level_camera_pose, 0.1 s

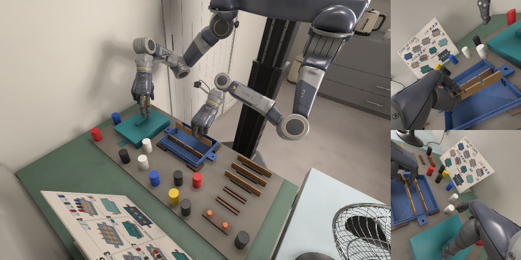R -187 485 645, 0 100 0, -5 0 -100, 96, tips 15 -12 123, 23 106 124, 6 106 125, -10 40 66, -21 39 59. L 19 566 558, -10 99 -7, 58 11 81, 0, tips 15 -40 124, 24 -52 126, 6 -53 125, -10 -43 56, -21 -39 53. Base. Camera 656, 1 70 72, 100 -2 0
R453621411500600500495500400096t500500500i500500500m500500500r500500500l500500500 L505641390490599493558511581000t500500500i500500500m500500500r500500500l500500500 B500500500

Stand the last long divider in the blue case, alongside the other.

Rr500500501 L505642390489599494557512581000t502482492i498510496m500510495l501500500
